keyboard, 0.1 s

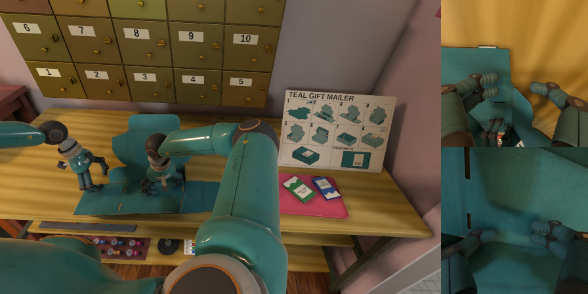R -179 649 500, -8 99 12, -92 -3 -38, 47, tips 0 -33 128, 12 31 129, -12 31 131. L -401 639 521, 31 95 2, -4 -1 100, 46, tips 0 32 130, 12 -31 131, -12 -31 131. Base. Camera 651, 3 66 75, 100 -4 0

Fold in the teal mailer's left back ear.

R> x2 L> d9 w1 l2 x1
